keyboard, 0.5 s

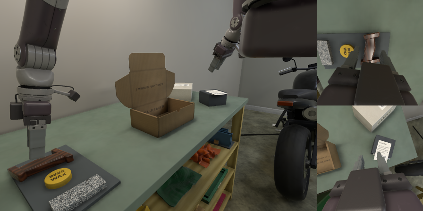R 280 64 832, -25 83 51, 75 -17 64, 40. L -315 211 354, -16 98 -13, -66 0 75, 64. Base. Camera 285, -1 30 96, 100 2 0

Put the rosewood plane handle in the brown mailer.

L> d1 f28 w2 k1
